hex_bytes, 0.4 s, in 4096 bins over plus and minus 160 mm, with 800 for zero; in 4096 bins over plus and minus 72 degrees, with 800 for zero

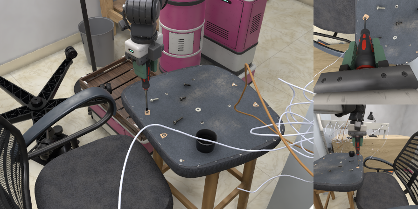R -37 567 742, 1 100 1, 68 -1 73, 30. Camera 1399, -1 69 73, 100 1 0

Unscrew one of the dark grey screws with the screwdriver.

8117F47FD8077FB289FFF
